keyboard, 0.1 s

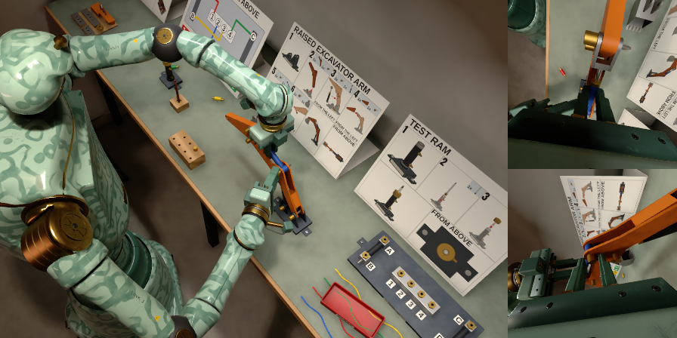R 57 1074 677, 37 6 93, 5 99 -9, 24. L 45 1046 739, 0 100 3, 80 -1 61, 14. Base. Camera 1267, 0 84 54, 100 0 0

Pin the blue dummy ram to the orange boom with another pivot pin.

R> a5 r1 s5 L> x14
